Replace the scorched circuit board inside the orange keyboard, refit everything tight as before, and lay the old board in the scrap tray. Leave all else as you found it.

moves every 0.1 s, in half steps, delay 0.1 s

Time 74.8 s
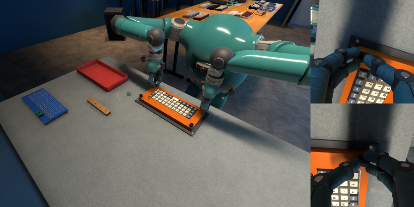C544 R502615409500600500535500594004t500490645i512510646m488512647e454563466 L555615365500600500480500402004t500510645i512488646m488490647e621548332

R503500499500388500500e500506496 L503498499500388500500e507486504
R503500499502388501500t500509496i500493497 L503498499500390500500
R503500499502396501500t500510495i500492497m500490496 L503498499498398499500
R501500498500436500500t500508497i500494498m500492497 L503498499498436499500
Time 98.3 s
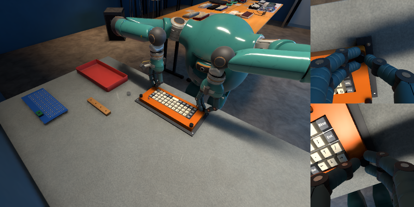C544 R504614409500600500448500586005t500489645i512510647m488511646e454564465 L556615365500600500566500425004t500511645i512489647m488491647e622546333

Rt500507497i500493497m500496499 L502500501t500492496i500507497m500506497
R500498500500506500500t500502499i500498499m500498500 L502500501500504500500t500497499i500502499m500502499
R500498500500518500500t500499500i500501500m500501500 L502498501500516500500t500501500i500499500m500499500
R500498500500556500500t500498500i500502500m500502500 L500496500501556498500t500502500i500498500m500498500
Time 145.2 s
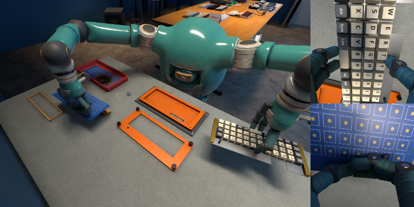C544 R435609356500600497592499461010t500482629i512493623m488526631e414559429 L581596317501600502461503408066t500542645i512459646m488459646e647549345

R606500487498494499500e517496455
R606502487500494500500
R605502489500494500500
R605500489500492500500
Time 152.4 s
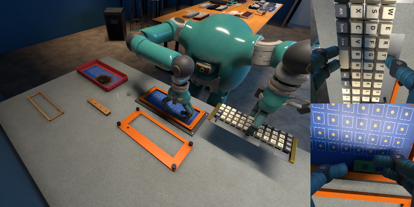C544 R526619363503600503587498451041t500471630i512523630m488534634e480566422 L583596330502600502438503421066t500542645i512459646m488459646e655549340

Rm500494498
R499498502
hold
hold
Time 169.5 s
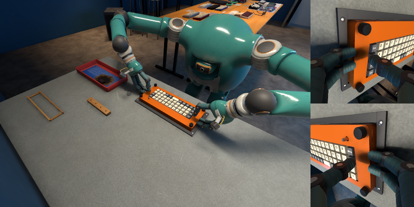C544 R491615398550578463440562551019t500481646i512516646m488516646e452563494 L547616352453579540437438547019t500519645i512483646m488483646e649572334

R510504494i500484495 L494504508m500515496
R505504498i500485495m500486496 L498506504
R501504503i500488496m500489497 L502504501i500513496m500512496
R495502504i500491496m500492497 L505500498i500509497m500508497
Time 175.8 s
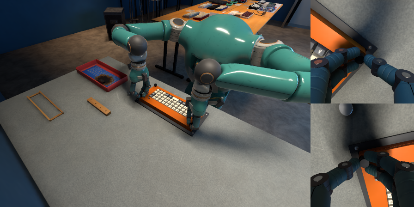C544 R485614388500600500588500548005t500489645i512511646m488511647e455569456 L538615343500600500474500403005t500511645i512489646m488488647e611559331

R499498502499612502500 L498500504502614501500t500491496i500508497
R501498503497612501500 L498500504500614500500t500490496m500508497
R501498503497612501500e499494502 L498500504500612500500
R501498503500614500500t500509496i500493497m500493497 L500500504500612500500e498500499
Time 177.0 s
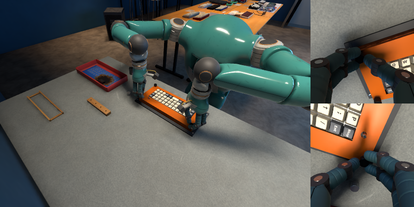C544 R486614389500600500453500412006t500488646i512510647m488511647e455566457 L538615345500600500470500595004t500511645i512490646m488489646e611564331

R501500498499612502500 L505500498500614500500
R501498498498612499500t500510495i500493497m500492497e500492500 L504500497500612500500e502500501
R501498498498614499500t500508497i500495498m500495498 L504500497500612500500
R499500497499612502500i500494498m500494498 L504500497500612500500
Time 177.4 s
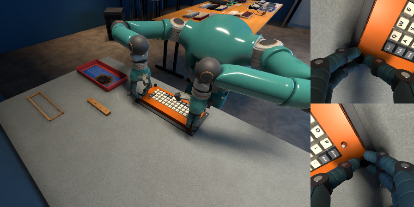C544 R487614389500600500403500477005t500488645i512510647m488510647e455565457 L539615345500600500552500585004t500511645i512490646m488489646e611565331

R499500497499612502500i500495498e502494496 L502500496500614500500
R499498497499614502500 L502500496500614500500
R498500499498604499500t500510496i500494498 L500500496499604502500e500500500
R498500499498564499500t500511495i500493497m500492497 L499500497500564500500
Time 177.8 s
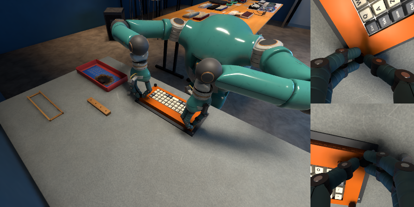C544 R486615388500600500418500558006t500488646i512510647m488511647e456564456 L540615345500600500599500517004t500510645i512490646m488489646e612566330

R500498500500524500500 L501500498500524500500
hold
hold
hold
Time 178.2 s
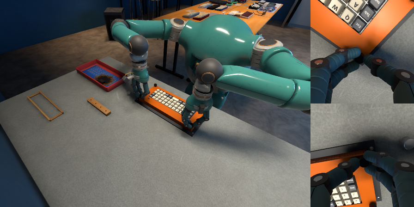C544 R486615388500600500431500573005t500488645i512510647m488510647e456564456 L540615345500600500600500497004t500510645i512490646m488489646e612566330

hold
R500498500500496500500t500506498i500496499m500496499 L498498499500496500500t500495498i500503499m500504499
R500498500500492500500t500499500i500499500m500499500 L500498500500492500500t500501500i500501500m500501500
R500496500500466500500t500498500i500502500m500502500e500492504 L500496500500466500500t500501500i500498500m500498500
R501496503500422500500t500497500i500503500m500503500 L499496502500422500500t500503500i500497500m500497500e497496501
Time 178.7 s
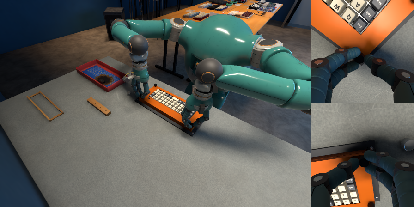C544 R486614388500600500427500568007t500487646i512511647m488511647e456564456 L540615345500600500600500504006t500512645i512489647m488488647e612566330

R501498503500394500500t500497499i500504499m500504499e499500502 L499498502500394500500t500503499i500496499m500497499
R499502502503386499500t500497500m500503500 L501502503501386498500t500503500
R500496500500384500500i500503500 L497496501498384499500i500497500
R501504503502384501500m500502500 L496502503500384500500t500502500i500499500
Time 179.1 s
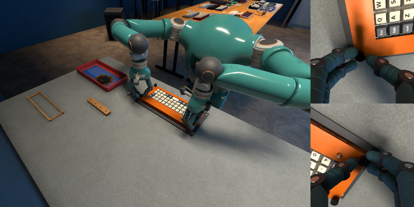C544 R486614388500600500401500485015t500484645i512515646m488515647e456565457 L539615345500600500559500580013t500515645i512485646m488484646e611565331

R499500502502384501500 L496500503500384500500e497492501
R498498499503384499500e499500502 L497500501500384500500
R497500501503384499500 L497500501500384500500t500501500
R497500501501382498500 L497498501500384500500
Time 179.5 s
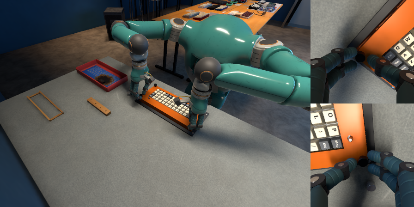C544 R486614389500600500448500414016t500483646i512516647m488516647e455566456 L539615345500600500476500597015t500516645i512484646m488484646e611563331

R499502502501382498500 L498502499500384500500
R498500499500384500500 L496500498500384500500
R498500499502384501500e500500500 L497500496500384500500
R498500499502384501500 L499500497501384498500
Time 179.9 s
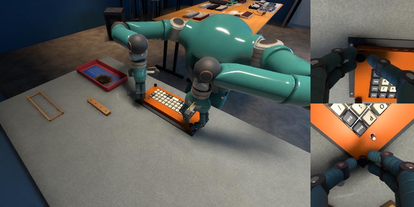C544 R486614389500600500534500406016t500483646i512516647m488516647e455567457 L538615345500600500410500543015t500517645i512484646m488484646e611562331

R499500497501384498500 L499500497501384498500
R499500497503382499500 L499500497498384499500e497486501
R499500497502382501500 L499500497498384499500
R499500497500382500500 L502498496500384500500
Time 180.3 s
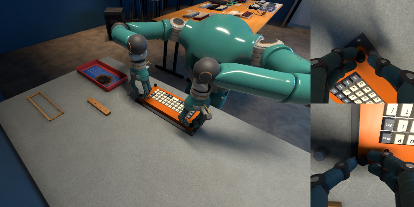C544 R485614388500600500595500467016t500483646i512516647m488516647e456569456 L538615344500600500409500458015t500517645i512484646m488484646e610560331

R501500498501384498500e500500500 L504500497500384500500
R501500498503384499500 L503500499500384500500
R501498498502384501500 L503500499500384500500
R503500499500384500500 L503500499500386500500
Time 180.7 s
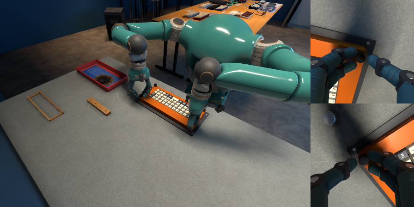C544 R485614388500600500591500543016t500483646i512516647m488516647e456569456 L538615344500600500464500407015t500517645i512484646m488484646e611559331

R503500499501384498500e500500500 L503500499500384500500e504488502
R501500498501384498500 L504500500501384498500
R501500498500382500500 L504500502501384498500
R502504501500384500500 L502502501500384500500
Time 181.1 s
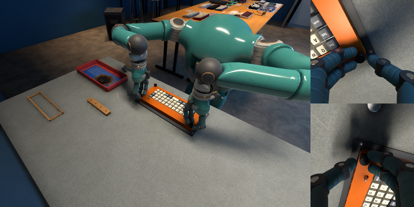C544 R486614388500600500513500599016t500483646i512516647m488516647e456570455 L539615344500600500558500419015t500517645i512484646m488484646e612557331

R502504501502410501500 L502504501500410500500
R500502500500456500500 L502502501500456500500
hold
R500500500500500500500
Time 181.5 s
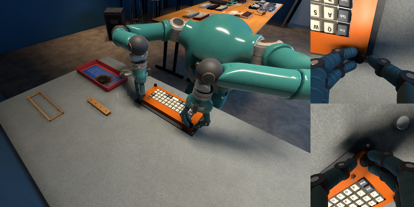C544 R486614388500600500472500596016t500483646i512516647m488516647e456571455 L540615344500600500586500449015t500517645i512484646m488484646e613557331

hold
Rt500505500i500495500m500495500 Lt500496500i500504500m500504500
hold
Rt500505500i500494500m500495500 Lt500496500m500504500
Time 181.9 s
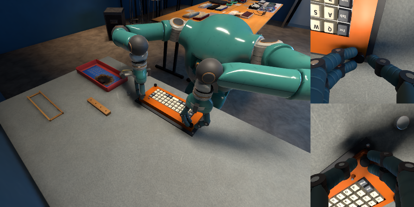C544 R486614388500600500473500596010t500486646i512514647m488514647e456571455 L539615344500600500586500449011t500514645i512486646m488486647e613557331

Rt500505500i500499500m500499500 Lt500496500i500504500m500499500
Rt500502499i500498499m500498499 Lt500496500i500504500m500499500
Rt500506498i500495498m500495498 Lt500499500i500501500m500502500
Rt500509495i500491496m500491496 Lt500496498i500503498m500506498
Rt500510495i500490496m500490496 Lt500494497i500505498m500508498
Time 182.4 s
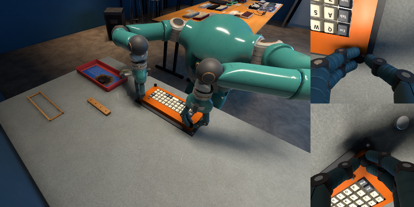C544 R486614388500600500473500596007t500489646i512512647m488512647e456571455 L539615344500600500586500449007t500512645i512488647m488486647e613557331

R500500500500524500500t500510495i500490496 L498502499500524500500
R498500499500568500500m500491497e499492502 L498500499500568500500t500494497i500505498m500507498e496498500
R497498501500598500500i500491497 L499500497500598500500
R497498501499608502500 L498500499500608500500
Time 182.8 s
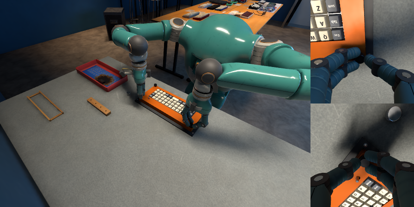C544 R486614388500600500516500599005t500489645i512511646m488511646e456570455 L539615344500600500556500417005t500511645i512489646m488488646e612557331

R497500501497608501500 L498500499500608500500t500493497i500505498
R499500502497610501500e498496504 L498500499500610500500i500504499
R499500502500610500500 L497500501500608500500e496504500
R499498502500608500500 L497500501500608500500
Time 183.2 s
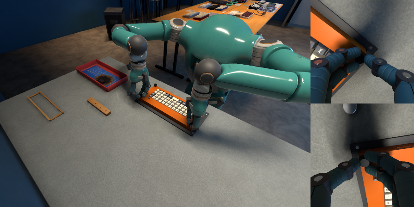C544 R485614388500600500584500555005t500489645i512511647m488511646e456569456 L539615344501600500478500403005t500511645i512490646m488488646e611559331

R499500502497610501500 L497500501500610500500t500492497i500505498m500507497
R501500503497608501500 L498500504502608501500t500491496i500506497m500508497
R501500503500608500500e499494502 L498500504502608501500t500492497i500505498m500507497e499504502
R502500501500608500500 L498500504499608502500t500493497i500503499m500505498
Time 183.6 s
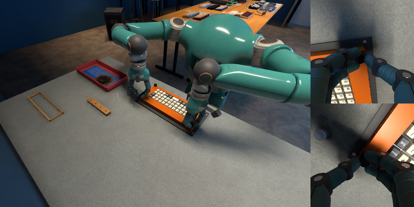C544 R485615389500600500597500476005t500489645i512511647m488511646e455569456 L538615344501600500413501450005t500511645i512490646m488489646e611561331

R502498501498610499500 L500500504499610502500t500492497i500504499m500506498
R502500501497608501500 L501500503500608500500t500490496i500505498m500507497
R504500502499610502500e499492502 L501500503500610500500i500506498e501502503
R504500502500610500500 L503500504500610500500
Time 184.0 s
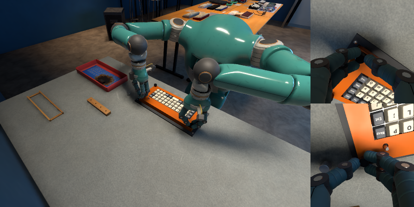C544 R486615389500600500548500412005t500488645i512510646m488510646e455568457 L538615345500600500405500530004t500511645i512490646m488489646e610562331

R503500499498610499500 L503500504500608500500
R503500499499610502500 L504500502500608500500
R503500499499610502500i500493497m500494497e502492496 L504500502500610500500
R503500499499610502500 L504500502500610500500e500500500
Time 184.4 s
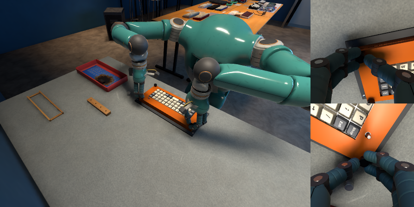C544 R486615389500600500467500406005t500488645i512510646m488510646e455567457 L538615345500600499458500591004t500511645i512490646m488489646e611564331

R504498497498608499500 L504500500500608500500
R504500497498610499500 L504500500500608500500
R502500496497610501500e502494496 L505500498500608500500
R502500496499610502500 L504500497500610500500e500502500
